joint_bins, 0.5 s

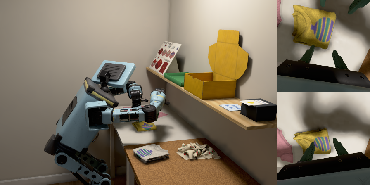R joints 127 20 -78 85 -80 101 66, 535 -64 912, -12 9 -99, 0 -100 -9, 60. L joints 137 1 -86 103 94 -98 101, 409 -57 905, 17 9 -98, 0 -100 -9, 60. Torso joints 288. Base. Camera -94 -1961 1636, 24 94 -25, 97 -25 1

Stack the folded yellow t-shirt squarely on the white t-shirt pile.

121 131 127 131 126 122 128 133 124 125 123 126 124 129 128 132 128 128 128 128
